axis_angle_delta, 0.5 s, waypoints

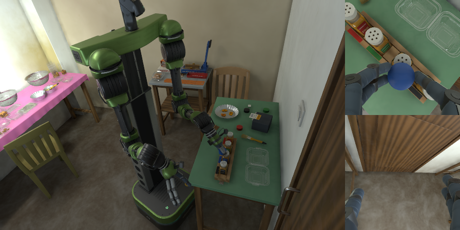R 524 -300 241, 69 -13 -72, 27 -87 41, 126, tips 0 -75 146, 12 74 147, -12 74 147. L 494 92 140, 21 34 -92, 85 -53 0, 37, tips 0 26 145, 12 -27 147, -12 -29 146. Base. Camera 918 -687 1091, -57 56 -61, 76 64 -11

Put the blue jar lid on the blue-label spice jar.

right position: 0.1 0.1 -0.1; index: 0.0 0.0 0.0; middle: 0.0 0.0 0.0
left position: 1.4 2.0 -2.2; rotation: 0.21 0.28 0.94 2.1; gripper: 2.2; thumb: 0.0 -0.7 -0.2; index: 0.0 0.8 -0.2; middle: 0.0 0.4 -0.1
base: 0.0 0.0 0.0
